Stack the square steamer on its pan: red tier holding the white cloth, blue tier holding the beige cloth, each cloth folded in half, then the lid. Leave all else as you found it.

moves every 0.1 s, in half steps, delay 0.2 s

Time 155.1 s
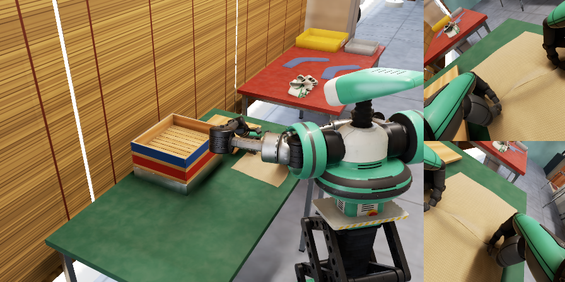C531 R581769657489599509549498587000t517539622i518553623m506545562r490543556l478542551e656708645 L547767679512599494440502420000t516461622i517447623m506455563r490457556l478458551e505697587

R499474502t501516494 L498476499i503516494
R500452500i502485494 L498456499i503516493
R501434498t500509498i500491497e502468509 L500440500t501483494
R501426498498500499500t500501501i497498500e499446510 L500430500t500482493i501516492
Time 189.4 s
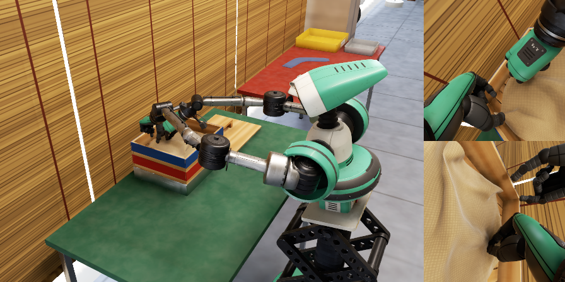C531 R447736658471587540419500441000t515540625i517551625m506543574r490541566l478539559e563692654 L436717629495600507558509419022t515479624i515427625m506457574r490460566l478461560e498678536

Rt501507498
Rt502515494i502487495m500500497r500500498l501501498
Rt503523490i504478491r500500497
Rt503524489i504476489m500500497l501500497
Ri505476489m500500497r500500497l500500498
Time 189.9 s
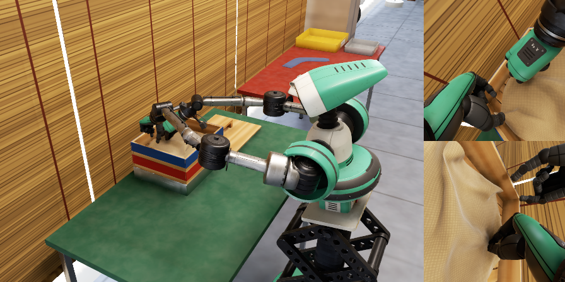C531 R447736658471587540419500441000t514543625i517552626m506543572r490541563l479540557e563692654 L436717629495600507558509419022t515479624i515427625m506457574r490460566l478461560e498678536

Rm500500497r500500497l500500498
Ri504477489m500500497l500500498
Rm500500497r500500497l501501498
Rm500500497l500501498
Rm500500497r500501497l500501498
R501490498m500500497l500500498
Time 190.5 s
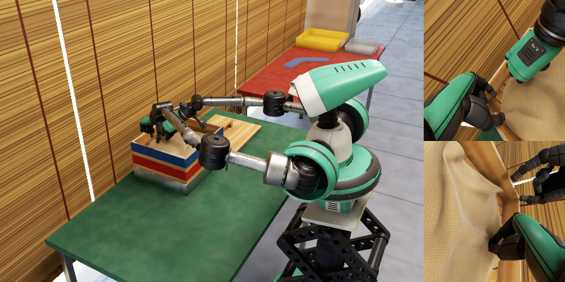C531 R447736658471587540419500441000t513543624i517551625m506543567r491540559l479540554e563692654 L436717629495600507558509419022t515479624i515427625m506457574r490460566l478461560e498678536

R501480498
R502476501t504515494i503486494m500500501r499500501l500500501
R502482501t503506497i501494497m500500506r499499504l500500503
R500490500t502493500i499508500m500501508r500499508l501498505
